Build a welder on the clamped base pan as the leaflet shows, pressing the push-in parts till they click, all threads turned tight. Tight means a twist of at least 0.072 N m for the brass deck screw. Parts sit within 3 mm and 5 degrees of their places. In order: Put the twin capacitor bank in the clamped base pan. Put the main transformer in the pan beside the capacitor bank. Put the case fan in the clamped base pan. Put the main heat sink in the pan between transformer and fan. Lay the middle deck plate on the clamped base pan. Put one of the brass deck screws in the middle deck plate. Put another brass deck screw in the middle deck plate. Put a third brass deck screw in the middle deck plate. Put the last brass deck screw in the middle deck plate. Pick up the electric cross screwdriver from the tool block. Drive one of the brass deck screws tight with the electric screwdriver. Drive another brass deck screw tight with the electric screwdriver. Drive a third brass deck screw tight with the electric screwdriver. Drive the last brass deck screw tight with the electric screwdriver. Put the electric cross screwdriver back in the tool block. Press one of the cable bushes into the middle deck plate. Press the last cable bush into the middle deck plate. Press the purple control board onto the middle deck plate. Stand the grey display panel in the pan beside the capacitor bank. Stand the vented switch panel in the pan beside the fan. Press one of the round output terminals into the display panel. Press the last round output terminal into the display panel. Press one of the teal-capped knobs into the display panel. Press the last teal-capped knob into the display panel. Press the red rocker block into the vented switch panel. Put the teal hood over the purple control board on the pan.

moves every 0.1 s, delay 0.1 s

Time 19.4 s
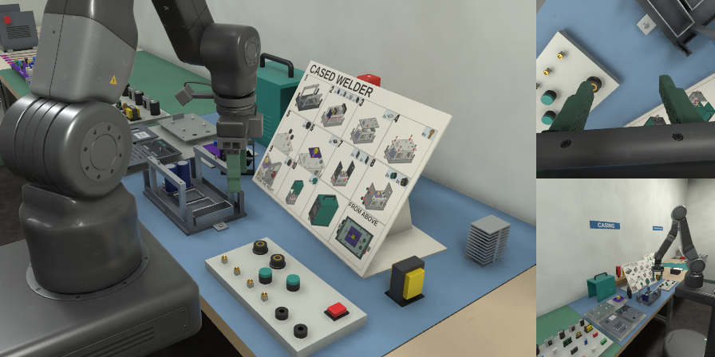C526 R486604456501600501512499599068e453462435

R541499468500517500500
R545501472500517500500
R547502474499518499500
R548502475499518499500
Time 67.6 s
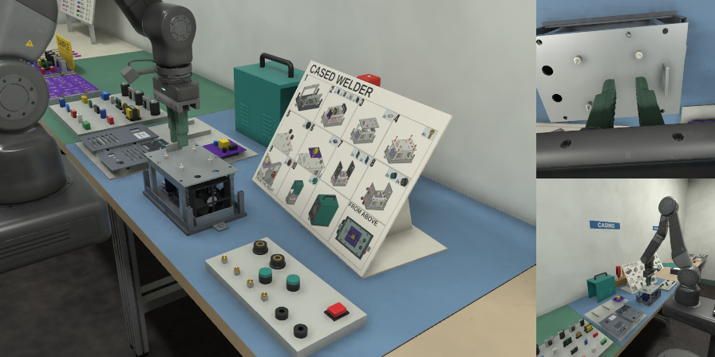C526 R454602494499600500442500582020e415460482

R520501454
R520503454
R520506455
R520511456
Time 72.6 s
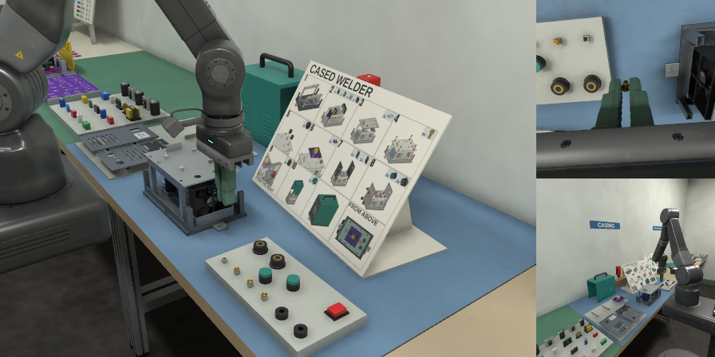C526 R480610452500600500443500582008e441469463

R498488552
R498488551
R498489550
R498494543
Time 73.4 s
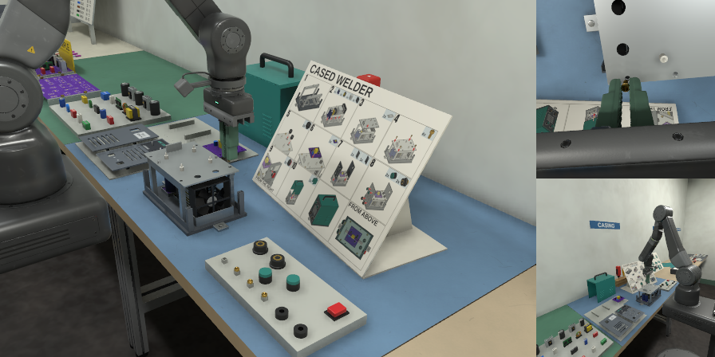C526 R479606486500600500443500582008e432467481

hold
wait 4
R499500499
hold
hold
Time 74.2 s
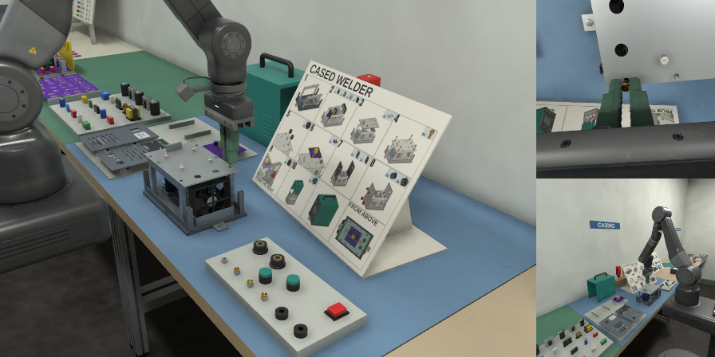C526 R479608486500600500443500582008e434468482

R499499499
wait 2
R499501500
R499503501
R499505501
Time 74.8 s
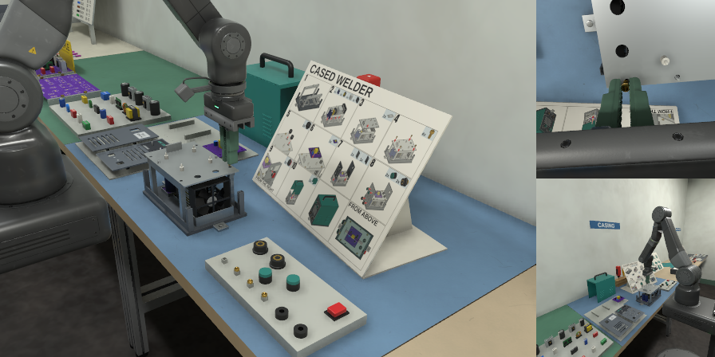C526 R479608486500600500443500582008e434468482

R499506500
R499506500
R499504499
R499502499
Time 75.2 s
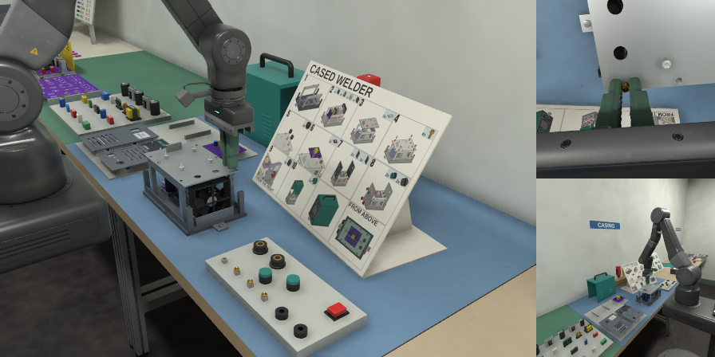C526 R479610486500600500443500582008e436469484

hold
hold
R499499500
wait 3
R500500499500500500510
hold
hold
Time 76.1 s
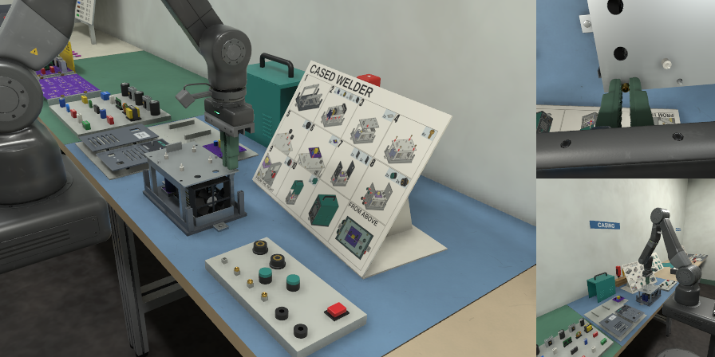C526 R479611486500600500443500582008e437469484

hold
hold
hold
R499498500
R499494500
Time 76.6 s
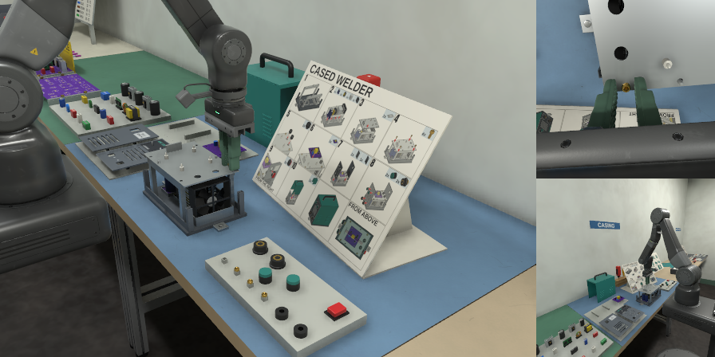C526 R479610486500600500443500582018e437470484

R499488497500500499500
R500484493
R501485485500500500503
R502493472
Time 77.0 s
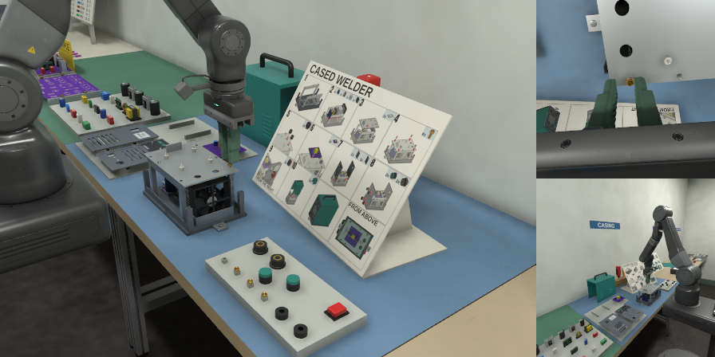C526 R479605484501600500443501582018e433467481

R504502461
R505509455
R505512452
R505512451
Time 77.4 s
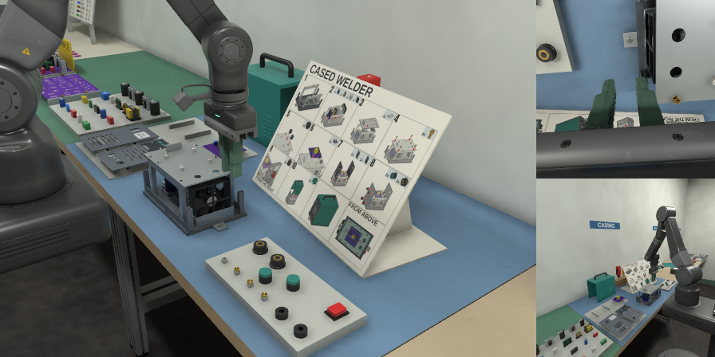C526 R481607467500600500443500582021e436467473

R505512451
R505512451
R505512451
R506512452
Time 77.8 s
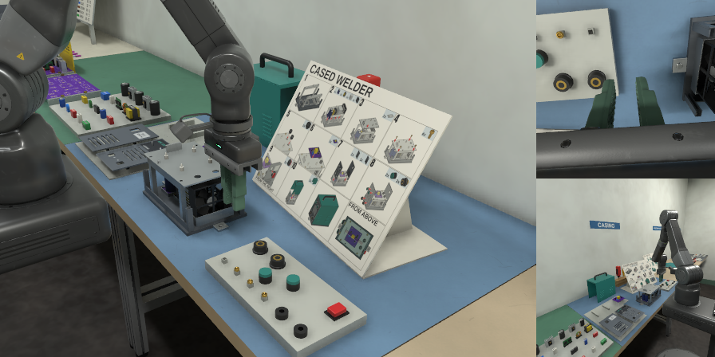C526 R483612446500600500443500582021e444470462

R505514455
R504516462
R502517472
R501515484
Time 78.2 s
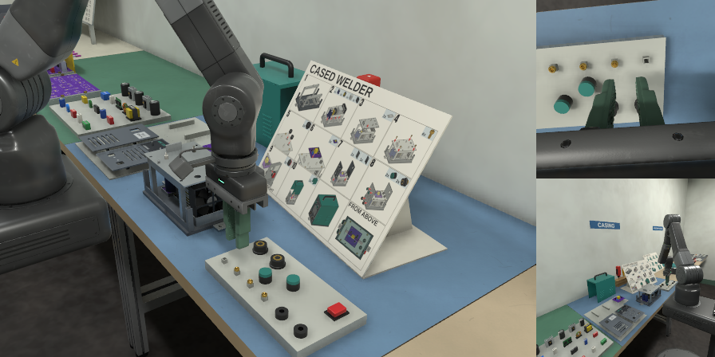C526 R485619427500600500443500582021e451476450

R500510494
R500504499
R499501500
hold
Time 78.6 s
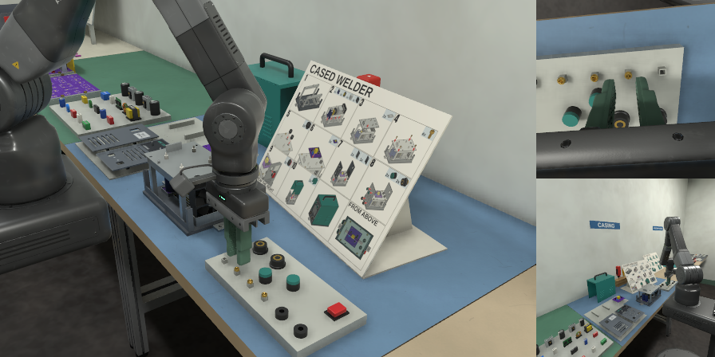C526 R486623424500600500443500582021e455479447

hold
hold
hold
R499499502
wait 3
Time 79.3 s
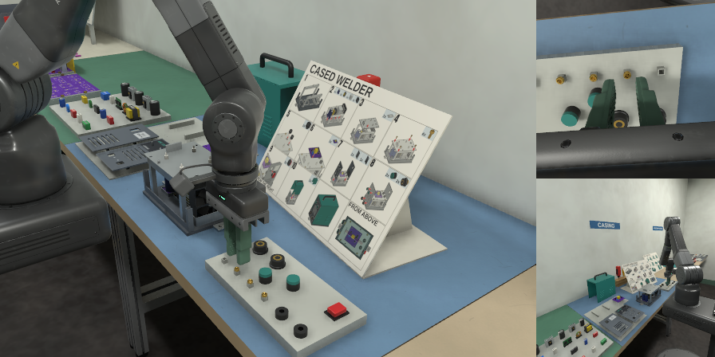C526 R486623425500600500443500582021e455479447

R499503500
R499508500
R499512500
R499513501
R499511501
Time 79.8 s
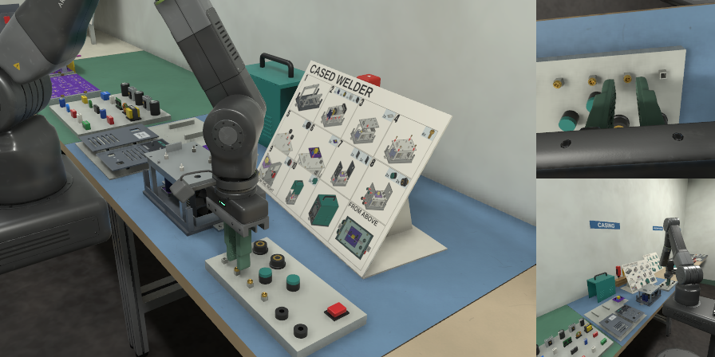C526 R486626425500600500443500582021e458482446

R499508501
R499504500
hold
hold
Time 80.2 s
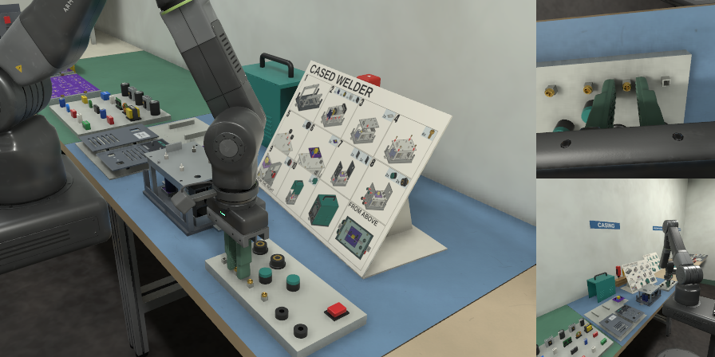C526 R486630425500600500443500582021e461485446

R499499500500500500479
hold
hold
R499499501
hold
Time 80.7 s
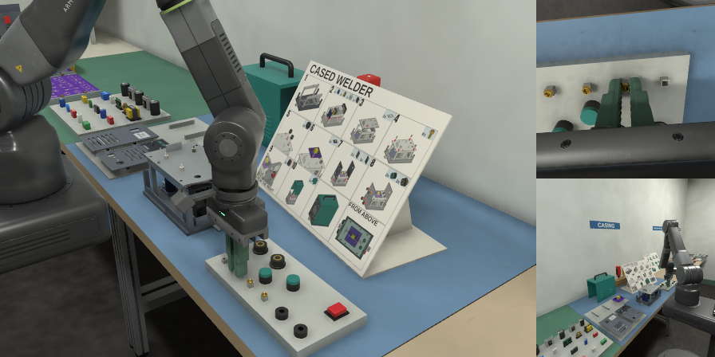C526 R485630425500600500443500582008e461484446

hold
R500496499
R500491499
R500480499
R500466499
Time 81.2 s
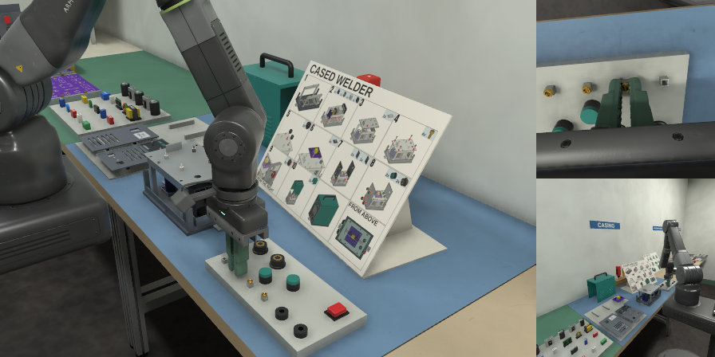C526 R485629425499600500443499582008e461484446

R496464504
R490468513
R484473523
R478479533
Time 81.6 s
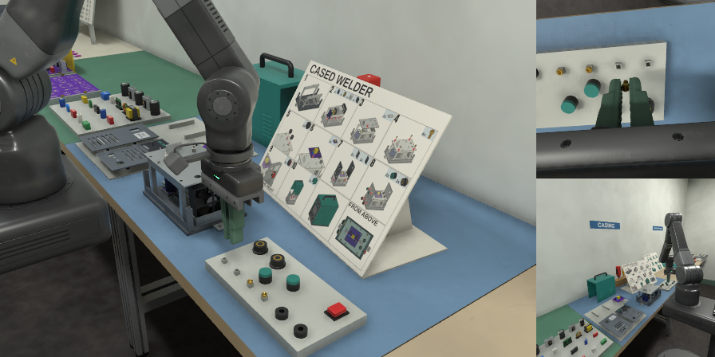C526 R483614428500600500443501582008e449474450

R473484540
R471485543
R470485543
R471485543
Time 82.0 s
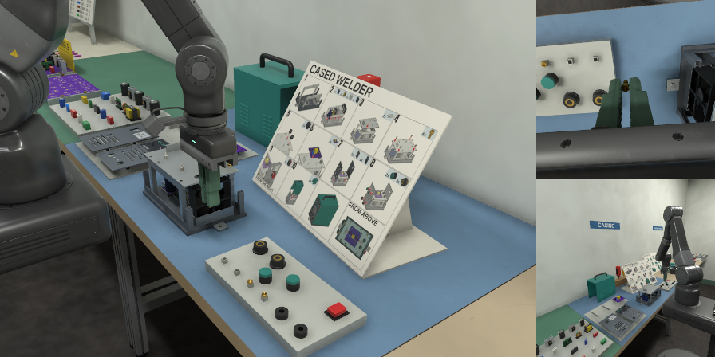C526 R472607446500600499443501582008e436466460

R471487543
R470490544
R470493544
R470497544
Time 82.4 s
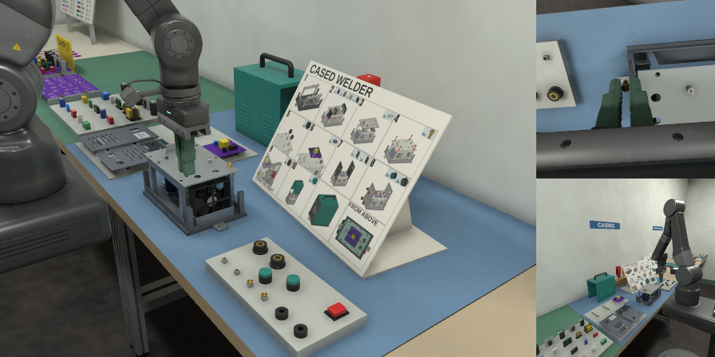C526 R460602464500600499443501582008e421460469

R470499545
R470500545
R470500545
R471501544
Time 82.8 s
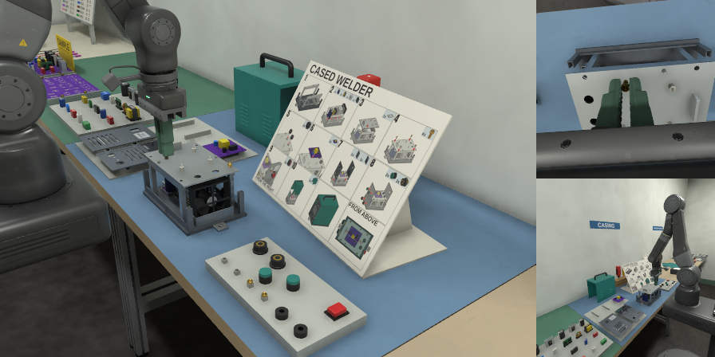C526 R447601483501600499443501582008e411458476

R475504538
R481510528
R489513518
R495512509
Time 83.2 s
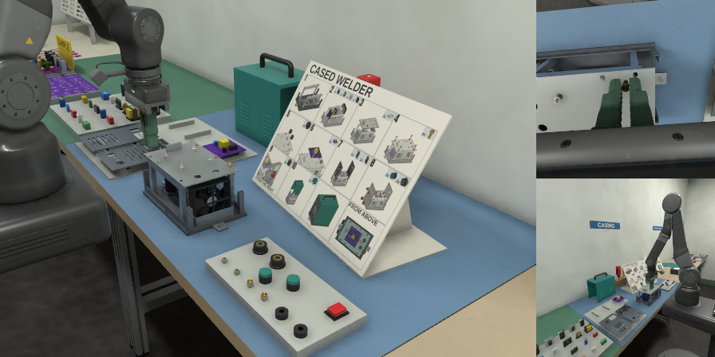C526 R438604498500600499443501582008e406459484

R499508502
hold
R500501500
hold
